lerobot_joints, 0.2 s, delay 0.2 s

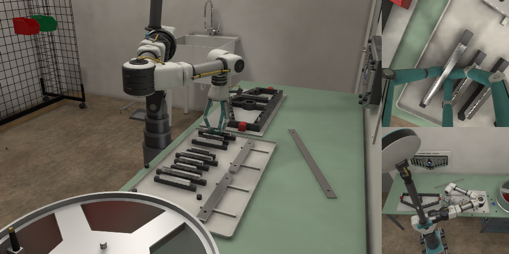R joints 87 90 -81 134 -91 89 -28, 318 -321 32, 0 0 -100, -31 -95 0, 5, tips 0 -11 197, 3 7 196, -4 7 196. Torso joints 265. Base. Camera 349 -1563 611, -10 91 -41, 99 11 0
{"j1.pos": 86.5, "j2.pos": 90.3, "j3.pos": -81.2, "j4.pos": 134.3, "j5.pos": -91.0, "j6.pos": 89.2, "j7.pos": -27.9, "grip.pos": 3, "thumb_x.pos": 0.0, "thumb_y.pos": -10.9, "thumb_z.pos": 197.0, "index_x.pos": 3.1, "index_y.pos": 7.5, "index_z.pos": 196.2, "middle_x.pos": -3.7, "middle_y.pos": 7.4, "middle_z.pos": 196.3, "t1.pos": 264.6, "forward.pos": 0.0, "left.pos": 0.0, "turn_left.pos": 0.0}

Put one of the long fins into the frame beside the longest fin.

{"j1.pos": 93.7, "j2.pos": 80.7, "j3.pos": -76.1, "j4.pos": 132.6, "j5.pos": -83.0, "j6.pos": 98.6, "j7.pos": -19.5, "grip.pos": 30, "thumb_x.pos": 0.0, "thumb_y.pos": 23.0, "thumb_z.pos": 181.0, "index_x.pos": -31.9, "index_y.pos": -18.6, "index_z.pos": 173.2, "middle_x.pos": 31.2, "middle_y.pos": -17.7, "middle_z.pos": 173.4, "t1.pos": 264.4, "forward.pos": 0.0, "left.pos": 0.1, "turn_left.pos": 0.0}
